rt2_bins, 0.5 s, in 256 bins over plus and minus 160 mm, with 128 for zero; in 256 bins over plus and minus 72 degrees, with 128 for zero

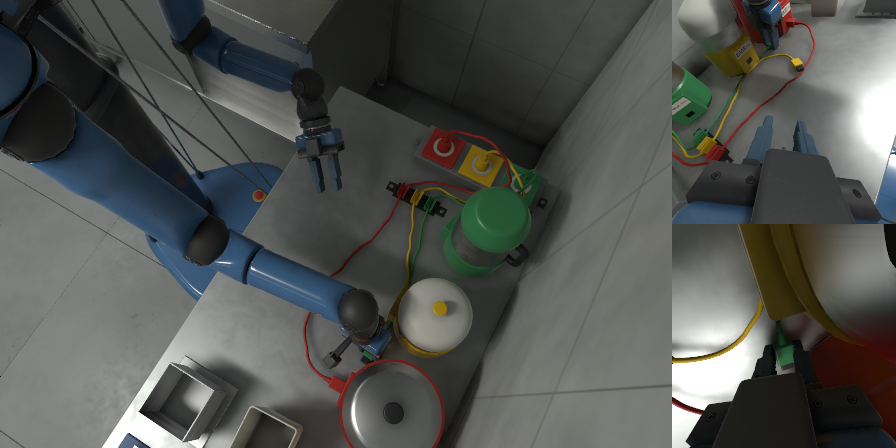R 612 -329 19, 19 -17 -97, 92 -30 23, 27. L 426 -12 98, 40 -72 -57, -91 -21 -37, 32. Base. Camera 609 -449 1174, -12 31 -94, 96 28 -4

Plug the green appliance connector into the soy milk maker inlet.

0 103 145 134 128 128 119 198 128 128 128 128 128 128 170 128 128 128
